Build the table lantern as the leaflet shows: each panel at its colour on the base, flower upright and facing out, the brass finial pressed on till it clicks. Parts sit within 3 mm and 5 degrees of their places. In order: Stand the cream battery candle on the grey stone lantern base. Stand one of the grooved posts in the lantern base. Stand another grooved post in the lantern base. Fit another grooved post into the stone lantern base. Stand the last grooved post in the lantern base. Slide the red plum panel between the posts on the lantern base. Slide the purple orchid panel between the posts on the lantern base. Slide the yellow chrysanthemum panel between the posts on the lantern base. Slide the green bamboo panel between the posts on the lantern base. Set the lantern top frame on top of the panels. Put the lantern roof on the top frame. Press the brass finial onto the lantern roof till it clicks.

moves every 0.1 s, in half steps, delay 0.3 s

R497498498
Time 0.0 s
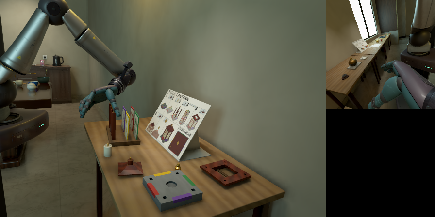C515 R449555432522563426409487461096t515488623i521606624m504606625r487607622l472604602e401472456

hold
Ri501500500r500489501l500498501
Ri502500500m501500500r500458494l502476507
R498500499i502500500m502500500r502437467l506446496
Rm502500500r503449447l507439468
Rr502476457l505461455
Rl501489465
Rl500501484
Rr500500498l500501494
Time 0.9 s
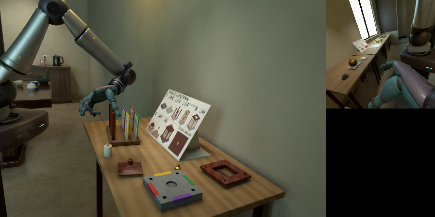C515 R449555432522563426409486461096t515488623i523605624m505606625r488550603l476563606e401472456

R498494496r500501496l501500497
R498484496r500501496e500486500
R497468498r500500498e500470500
R498450499r500501499e500454500
R498436499e497444498
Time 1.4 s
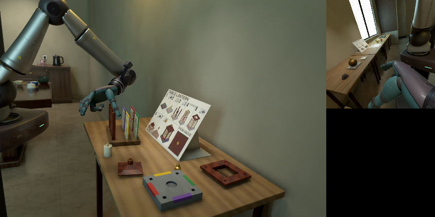C515 R449555432522563426409486461096t515488623i523606624m506606625r490539569l479539561e401472456

R498432499e497440498
R497436498r500500499e498440499
R497440498e500442500
R497444498e502444501
R499444497e502444501
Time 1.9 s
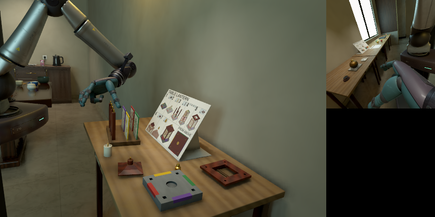C515 R449546432522563426409487461096t515488623i523606624m506606625r490540567l479539560e400464456

R499442497e502444501
R499442497e500442500
R497440498e500442500
R497442498e500442500
R497446498e503444502
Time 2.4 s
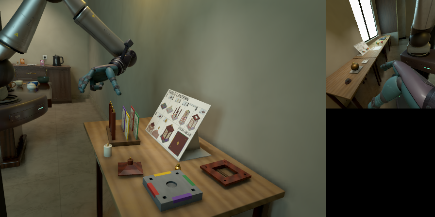C515 R449534432522563426409486461096t515488623i523606624m506606625r490540566l479539560e400452456

R497458498e508450502
hold
R497488498
hold
hold
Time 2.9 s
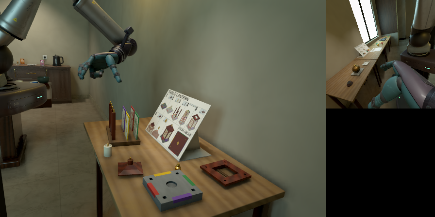C515 R449524432522563426409487461096t515488623i523606624m506606625r490540566l479539560e400441456

hold
B506499500
B518498500
B533497500
B545495500
B554494501
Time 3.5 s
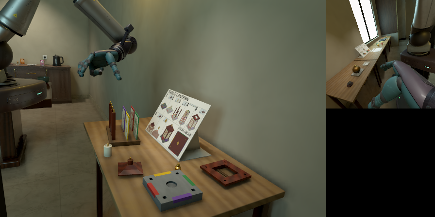C515 R449522432522563426409487461096t515488623i523606624m506606625r490540566l479539560e401439456

B560493501
B562493501
B559494500
B553494500
B544495500
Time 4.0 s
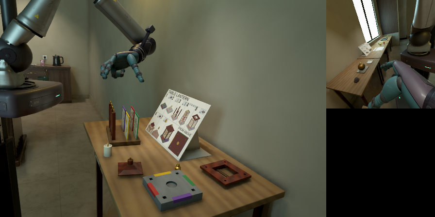C515 R468522428522563426409487461096t515488623i523606624m506606625r490540566l479539560e424439451

B533496500
B519499500
hold
hold
hold
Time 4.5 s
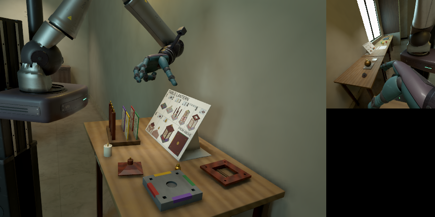C515 R497522422522563426409486461096t515488623i523606624m506606625r490540566l479539560e449439446

hold
hold
hold
hold
hold
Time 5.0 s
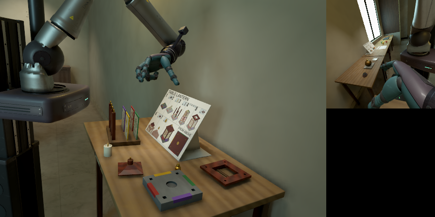C515 R498522422522563426409487461096t515488623i523606624m506606625r490540566l479539560e450439446

R500516523508500502500t500504501i500494501m500495500
R502536550516498505500t500512501i500485501m500488500
R505560583526496511500i501486501m500488500
R506574600534496514500t500512500i501496500m500488500
R504582611539494517500t500505500i500497500m500495500
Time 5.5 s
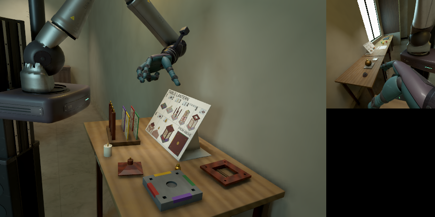C515 R498523423522564426409486461096t515489623i523604625m506605625r490540566l479539560e451439446

R499584612545494518500i500499500m500499500
R489586609547494519500t500510501i499493500m500497500r500500499l500500499
R478584604548494520500t500501500i500501500m500499500r501500500
R463584595550494522500t500508500i500498500m500496500r500500499
R448582588550494522500t500496500i500501500m501500500r500500501
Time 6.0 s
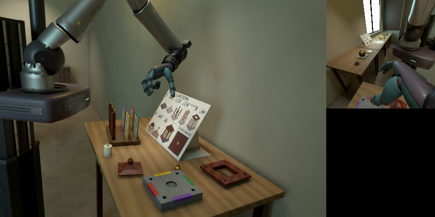C515 R499537442517580442411487456073t515503624i524590626m506591625r490540566l479539560e458445450

R434578577549494523500t500497500
R421574567549494523500i500501500m500501500
R410570555549494523500e522510460
R399568546549494523500e535518435
R391564539548496525500e548532410
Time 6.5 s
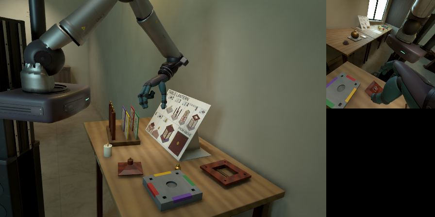C515 R493553461507594468415489449066t515507625i523588626m506588625r490540566l479539559e463450450

R385562535548494525500e560550396
R381564532548494525500e567570391
R379566533548494525500e573594390
R379574533545496526500e577624395
R383582534544496525500e576652404
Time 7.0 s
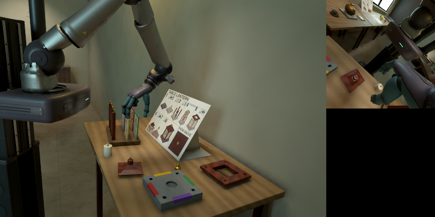C515 R472568473490599502419493442070t515505625i523589626m506589625r490540567l479539559e470455438

R398590529538496521500e568670413
R417592524533496518500e552662438
R444586515527496514500e536644454
R467574508517498511500e522618469
R483550501e511580474
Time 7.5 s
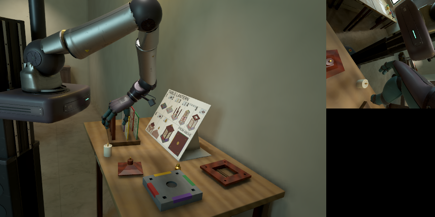C515 R449583481473592530422498438070t515504625i523589626m506589625r490540567l479539559e485478419

R491528499505500503500e505544489
R497510498e501516491
hold
hold
hold
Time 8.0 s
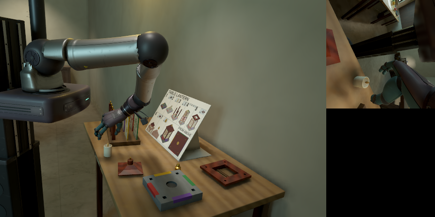C515 R442596483466585541423499437070t515504625i523589626m506589625r490540567l479539559e490500412

hold
hold
R497498498
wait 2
R497524501t500504500i500496500m500495500
R496548502
R496570502i500496500m500495500
R496574502t500504500i500496500m500495500
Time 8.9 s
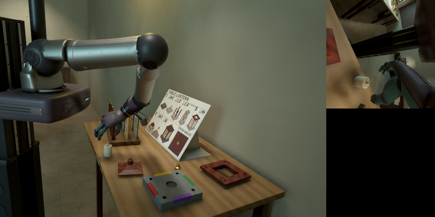C515 R442597483466585541423500437070t515504625i523589626m506589625r490540567l479539559e490500412

R498566499i500496500m500495500
R497552498t500503500i500496500m500495500
R497534498t500504500i500495500m500495500
Rt500504500i500495500m500495500
R498508499t500504500i500495500m500495500
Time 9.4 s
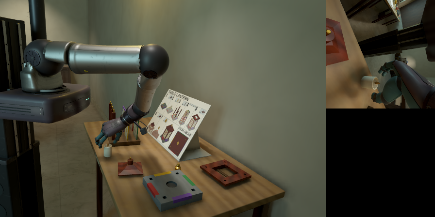C515 R441608484466585541423500437057t515510625i523583626m506581625r490540567l479539559e491509415

Rt500504500i500494500m500495500
Rt500504500i500494500m500495500
Rt500504500i500494500m500495500
Rt500505500i500494500m500495500
Rt500505500i500494500m500495500
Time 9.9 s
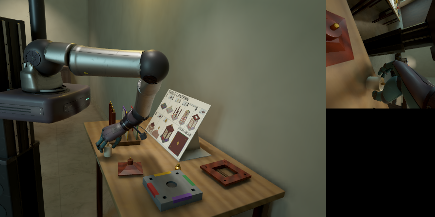C515 R441613484466585541423500437044t515515625i523575626m506573625r490540567l479539559e491512416

Rt500502500i500494500m500498500
Rt500505499i500498499m500498499r500500499
Rt501512497i500496498m500496498r500500498l500501499
Rt501519496i499493498m500493497r500500497l501500497
Rt501519496i499491498m500492497r500500497l501500497
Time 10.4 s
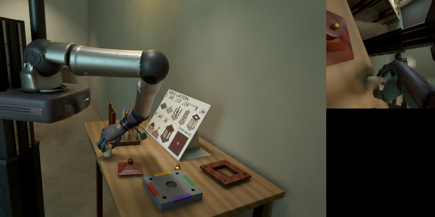C515 R441613484466585541423500437034t515519625i524568626m506568626r490540567l479539559e491512416

Ri499490498m500491497r500500497l501501497
R498494499r500500497l501500498
R499476497500502500500t502518496r500500497l500500498
R505452496500508500500r500500497l500500498
R529430487500518500500
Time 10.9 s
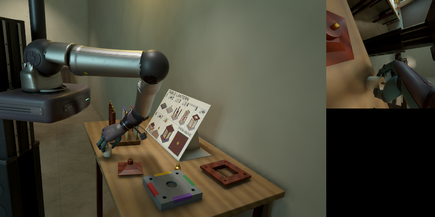C515 R441613484466585541423500437032t515521624i524567626m506568625r490540563l479539556e491512416

R558420479500528500500r500501497l500501498
R590428469500540500500
R610446462500546500500
R621466460500550500500r499501499l500501499
R620480459500552500500
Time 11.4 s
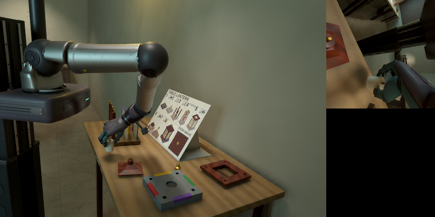C515 R445604483469585543418500443032t515521624i524567626m507567625r490540559l479540553e490505410

R618488460501552498500
R613492462501552498500t503518496i498491497r500501499
R610492460501552498500
R605492459500552500500
R603492455500552500500
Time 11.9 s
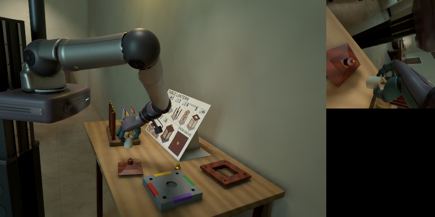C515 R468597476485585551404500472032t515521624i524567626m507567625r490541557l478541551e483499392

R599492450500552500500
R595492441498554499500
R590492434498554499500
R582490424500554500500
R572490413501552498500
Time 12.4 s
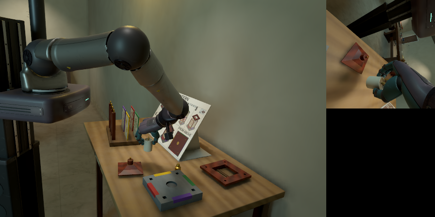C515 R490595468503585553400499507032t516521624i524567625m507567625r490542556l478541551e478500382

R558488399501552498500
R542488387501552498500
R528494374500552500500
R517502370500552500500
R511520375498548499500
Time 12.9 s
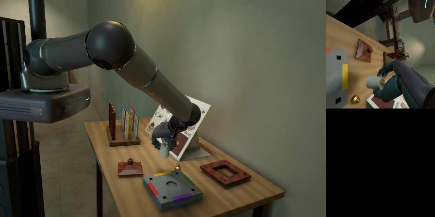C515 R507594453522585548409500542032t516521624i524567625m507567625r490542556l478541551e469499371

R508538392498542499500
R504552425498532499500
R501556456500522500500
R497542482500512500500
R498524492
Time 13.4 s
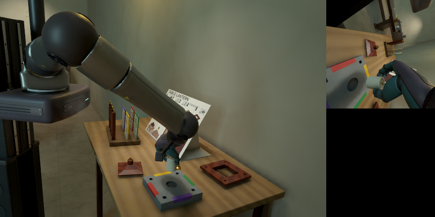C515 R513594431536585539426500568032t516521624i524567625m507567625r490542556l478541551e454498357

hold
Rt500518496i499491498r500501499
hold
hold
hold
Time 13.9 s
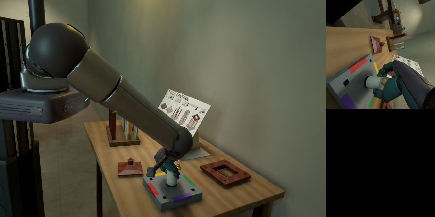C515 R513603423540585534435500576032t516521624i524567625m507567625r490542556l478541551e451503355

R499498502
R500498504
hold
hold
hold
hold
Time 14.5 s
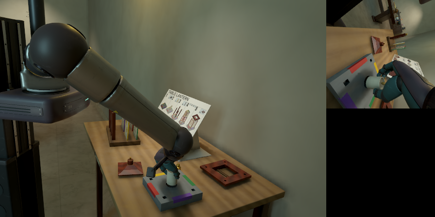C515 R513603423540585534435500576032t515521624i524567625m507567625r490543556l478541551e451503355

R497500501
R497502501498502503500
R497506501
R497508501498500503500t502518496
R498510499
R497512501
R497512501
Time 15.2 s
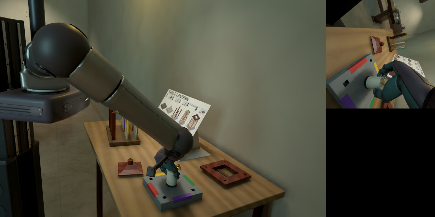C515 R513604423539586533436500577032t515521624i524567625m507567625r490543556l478541551e452503355

R497512501
R497510501
hold
hold
hold
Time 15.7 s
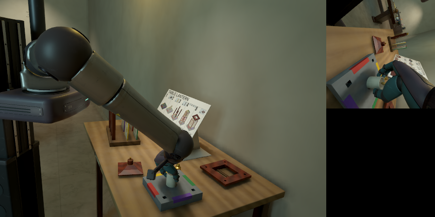C515 R513606423539586533436499576032t516521624i524567625m507567625r490543556l478541551e453505356

hold
Rt501509499i499495499m500496499
R499496502t501500500i500500501m500499500
Rt500498500i500502500m500502500
Rt500496500i500504500m500504500
Rt499491499i500513499m500513499r500499502l500499502
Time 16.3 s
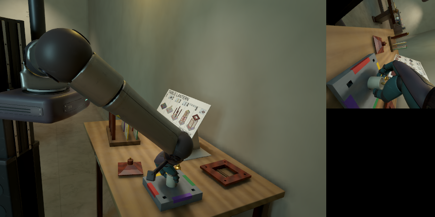C515 R513607423539586533436500576032t516520625i524567625m507567625r490543556l478541551e453505356

Rt499491500i500513500m500513500r500497503l500499504
Rt500496500i500509500m500509500r500498506l500499503
Rr500499504l501499505
R498494499t500508500i500495500m500495500r500500507l501499505
R498466499
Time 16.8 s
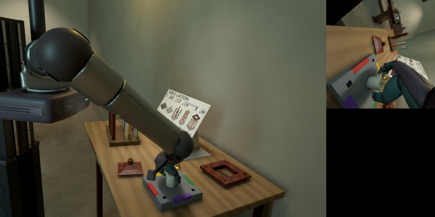C515 R513606423539586533436499576055t515511624i524580626m507580625r490541558l478540554e453505356

R496434502i500495500m500495500
R491400518500492500500t500503500m500499500r500500501
R480384540501484498500t500508499i499496499m500496499r500500498l500500499
R464390570503476499500t500502500i499498500m500498500r499500500l501500500
R453408595503470499500t500499500m500499500r500500501l500500501
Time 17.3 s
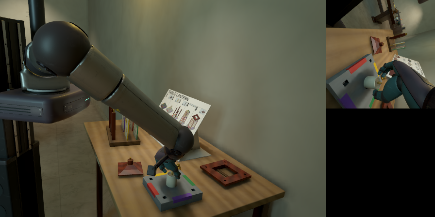C515 R513601423539586533435500576044t515518624i524576626m507576625r490540566l479539559e452502356

R440428616503464499500i500501500r500500501l500500501
R437444625504462498500m500501500
R432454630504458498500
R429460630504458498500
R426462628504456498500
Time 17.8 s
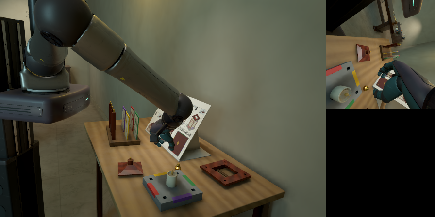C515 R505582439533585541423499564040t515519624i523574625m507574625r490540566l479539560e452489359

R421462628504454498500
R416462625504454498500
R414462621504454498500
R410464619506454499500
R407464617506454499500
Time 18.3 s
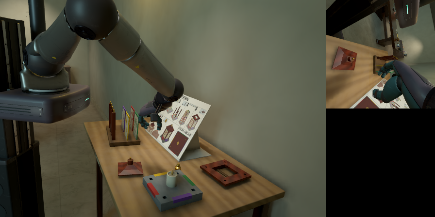C515 R491574464521584550408500539041t515519624i523575625m507575625r490540566l479539560e462484368

R403464612504454500500
R398464609504454500500
R395464605504456500500
R392466603504458500500
R389470600504460500500
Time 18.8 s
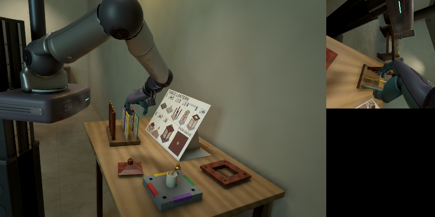C515 R475568485507582556401500512041t515519624i523575625m507575625r490540566l479539560e474482383

R389478600504462500500
R397500591504466500500
R410522581504470500500
R436544554503478499500
R459552531502486501500
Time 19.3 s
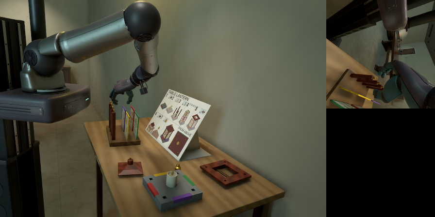C515 R453562506490581558401500483041t515519624i523575625m507575625r490540566l479539560e483482404

R481542512502492501500
hold
hold
hold
hold
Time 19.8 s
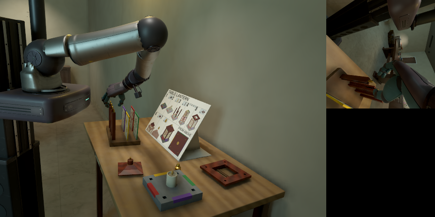C515 R441569517481580557405500468041t515519624i523575625m507575625r490540566l479539560e489488421

hold
hold
R498498496
R499498494
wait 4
R497520498t500505500i500496500m500495500
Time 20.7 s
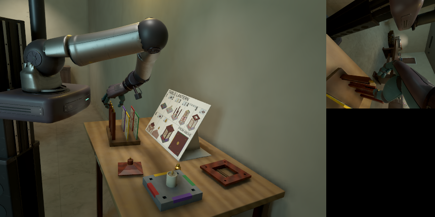C515 R441570517480580557405500468041t515519624i523575625m507575625r490540566l479539560e489490421

R498540496
R498556496t500505500i500496500
R499560497t500504500i500496500m500495500
R497550498t500504500i500496500
R498536499t500504500i500496500m500495500
R498522499t500504500i500496500m500495500
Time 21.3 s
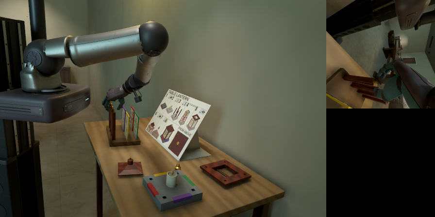C515 R441575517480580557405500468032t515523624i523571625m507570625r490540566l479539560e490492421

Rt500504500i500496500m500495500
Rt500504500i500496500m500495500
R497502498t500504500i500496500m500495500
Rt500504500i500496500m500495500
Rt500499500i500496500m500501500
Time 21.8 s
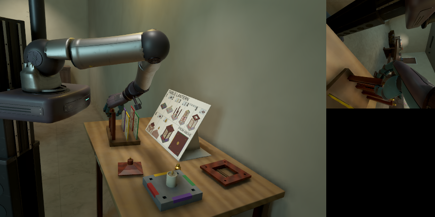C515 R441582517480580557405499468020t515529624i523565625m507563625r490540566l479539560e491497423

Rt500503499i500499500m500498499
Rt501509497i500498499m499496498r500500499l500500499
Rt501515495i499496498m499493497r500500497l501500497
Rt501516495i499494498m499493497
R498494499t501514496m500492497r500500497l501501497
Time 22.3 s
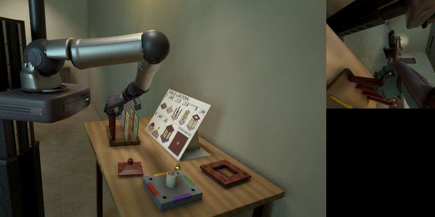C515 R441582517480580557405500468016t515529625i523561626m507560626r490540566l479539560e491497423

R498476499i499493498r500500497l501500497
R500456496500502500500l500500498
R508432486500510500500r500500497l500500498e486446466
R521418470500520500500
R542420444501530498500r500501497l500501498
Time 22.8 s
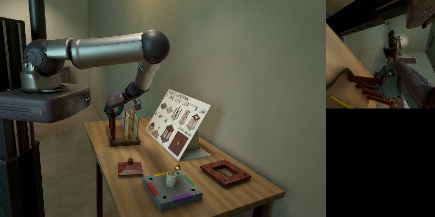C515 R441582517480580557405500468013t515532624i523561625m507560625r490540562l479540556e491497423

R561432420501538498500
R576454404500544500500
R582470398500548500500r500501498l500501498
R580484397500550500500
R577490397500550500500
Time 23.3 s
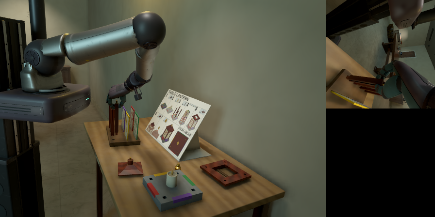C515 R447568510489580559402500481013t515532624i523561625m507559625r490541558l479540553e486485410

R572494399500552500500r499502499
R569494399500552500500
R563494398500550500500
R560494399500550500500
R557494396500550500500
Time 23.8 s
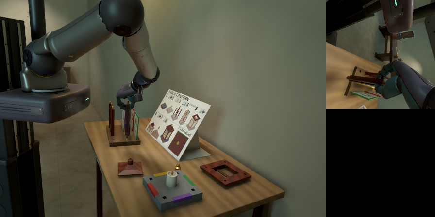C515 R464564491509580560401500514013t515532624i523561625m507559625r490542556l478541551e472480383

R552494396500552500500
R552494393498552499500
R547494390498550499500e394480447
R547496386498550499500e393480453
R545498382500550500500e394486458
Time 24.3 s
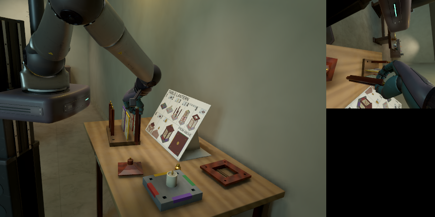C515 R476563473526580554410500544013t515532624i523561625m507559625r490543556l478541551e453477364

R545504377500550500500
R544512375500548500500
R540528386500544500500
R534544403500538500500
R522554434498530499500
